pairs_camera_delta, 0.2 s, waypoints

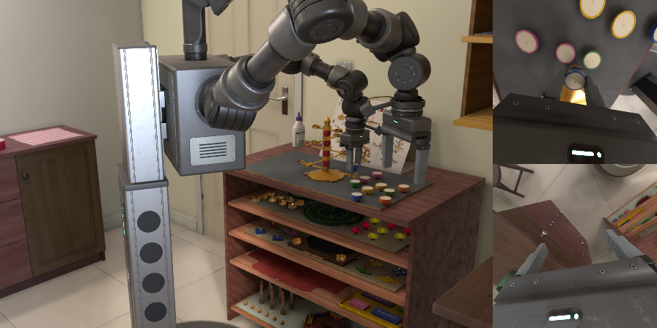R 333 12 1144, 2 96 29, -30 -27 91, 110. L 370 5 1846, 2 96 29, -71 22 -67, 36. Base. Camera 619, -2 -96 -29

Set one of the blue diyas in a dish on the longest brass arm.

R: position x=+0 y=+0 z=+0 | L: position x=+1 y=+5 z=+0 rotation rx=+0.0 ry=+0.0 rz=-0.1 grip=-4 | base forward=+0 left=+0 turn_left=+0.0
